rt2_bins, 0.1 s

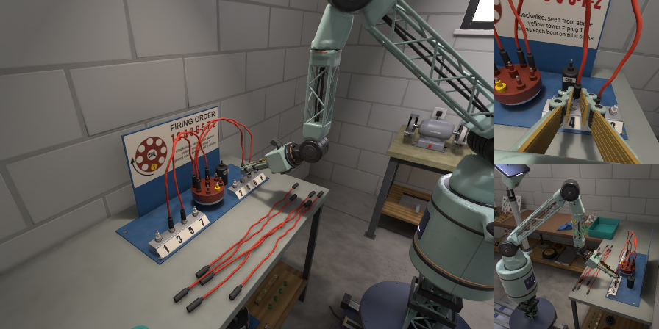R 820 225 114, 85 0 -53, 0 -100 -1, 16. Base. Camera 249 1042 661, 51 -73 -47, -81 -58 2

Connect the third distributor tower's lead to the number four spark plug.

0 128 128 124 127 127 128 255 128 128 128
